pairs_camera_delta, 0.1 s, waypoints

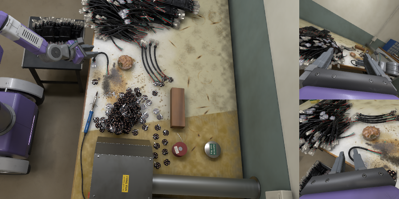R -260 -221 1236, 57 -18 80, 56 80 -22, 28. L -396 -477 1147, 94 33 10, -19 75 -63, 94. Camera 1156, 15 -36 -92

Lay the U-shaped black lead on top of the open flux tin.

R: position x=+12 y=-3 z=+20 rotation rx=+0.0 ry=+0.0 rz=+0.1 | L: position x=+0 y=+0 z=+0
